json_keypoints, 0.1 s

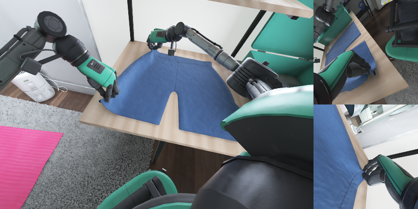R 694 -474 39, 48 -21 -85, 68 71 20, 0, tips 17 45 121, 20 60 125, 4 58 125, -13 53 122, -28 56 109. L 452 -119 68, 5 6 -100, 69 72 8, 0, tips 13 -43 125, 24 -53 127, 3 -55 126, -13 -48 123, -28 -49 109. Base. Head -34 42. Camera 147 -98 417, 44 -38 -82, -54 -84 9
{"right": {"points": [637.1, -448.4, 141.3, 687.5, -481.0, 36.9, 701.0, -466.9, 41.0], "thumb": [16.6, 45.2, 120.7], "index": [20.3, 59.6, 125.5], "middle": [3.7, 57.9, 124.6], "ring": [-12.7, 53.4, 121.7], "little": [-28.0, 55.5, 109.1]}, "left": {"points": [446.2, -126.1, 187.6, 458.9, -111.7, 68.8, 445.1, -126.1, 67.2], "thumb": [13.3, -42.9, 125.4], "index": [24.4, -53.1, 126.5], "middle": [2.8, -54.9, 126.3], "ring": [-13.1, -48.4, 122.5], "little": [-28.0, -49.4, 109.3]}, "base": [0.0, 0.0, 0.000], "head": [-0.592, 0.740]}

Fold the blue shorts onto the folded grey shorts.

{"right": {"points": [630.7, -453.8, 150.5, 686.1, -483.5, 47.8, 699.4, -469.5, 52.9], "thumb": [16.6, 51.2, 118.7], "index": [20.3, 49.6, 122.5], "middle": [4.7, 53.9, 123.6], "ring": [-12.7, 53.0, 121.7], "little": [-28.0, 54.5, 109.1]}, "left": {"points": [430.7, -143.2, 209.6, 445.0, -127.0, 91.2, 431.2, -141.3, 89.2], "thumb": [19.3, -78.4, 109.3], "index": [18.9, -33.5, 117.8], "middle": [4.4, -43.7, 120.7], "ring": [-12.7, -47.7, 121.9], "little": [-27.9, -50.1, 109.3]}, "base": [0.0, 0.1, 0.001]}
